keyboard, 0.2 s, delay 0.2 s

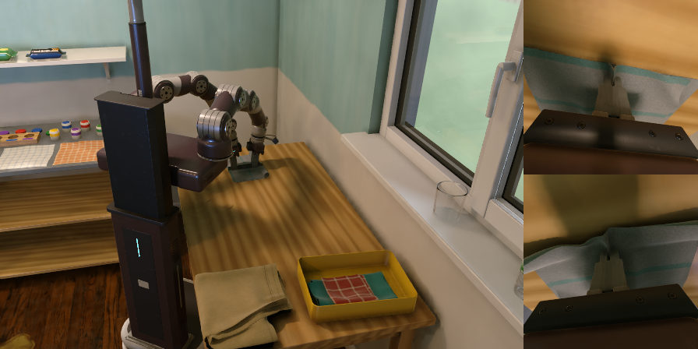R -25 1059 2000, -12 99 -2, 29 2 -96, 2. L -120 1058 1971, 11 99 3, -29 0 96, 2. Base. Camera 1074, 1 49 87, 100 -1 0

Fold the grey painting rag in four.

R> d1 r6 x2 L> r7 x2
